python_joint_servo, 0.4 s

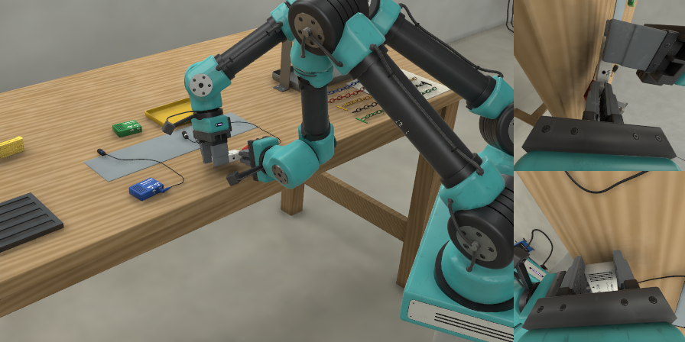R joints -22 59 76 -2 63 -28, 658 23 32, -27 20 -94, 76 -55 -34, 44. L joints -22 49 131 -5 -59 -109, 587 -12 39, 77 -54 -34, 28 -20 94, 6. Camera 53 1309 840, 31 -80 -51, -92 -38 4
right.servo_j([-0.382, 1.022, 1.327, -0.029, 1.102, -0.497])
right.gripper.move(0.044)
left.servo_j([-0.380, 0.851, 2.287, -0.090, -1.036, -1.905])
left.gripper.move(0.006)

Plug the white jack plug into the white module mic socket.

right.gripper.move(0.030)
left.servo_j([-0.373, 0.836, 2.310, -0.106, -1.041, -1.904])
left.gripper.move(0.000)
